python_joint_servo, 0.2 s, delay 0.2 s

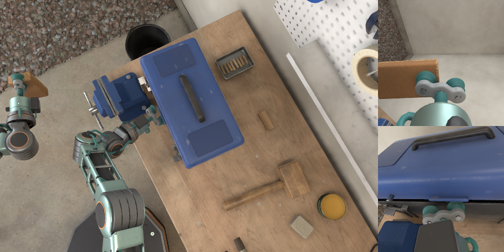R joints 99 -19 39 64 80 29 35, 692 -79 125, 77 -51 -38, -55 -84 1, 40. L joints 55 39 138 117 48 102 0, 634 294 302, 85 50 -18, 30 -17 94, 0. Torso joints 756. Camera 519 -229 1124, 16 4 -99, 30 -95 2
right.servo_j([1.726, -0.333, 0.684, 1.118, 1.390, 0.503, 0.610])
right.gripper.move(0.040)
left.servo_j([0.962, 0.675, 2.403, 2.041, 0.832, 1.774, -0.008])
left.gripper.move(0.000)
torso.move(0.756)

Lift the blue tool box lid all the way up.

right.servo_j([1.885, -0.294, 0.689, 1.199, 1.418, 0.503, 0.587])
left.servo_j([0.991, 0.697, 2.355, 2.047, 0.853, 1.768, 0.049])
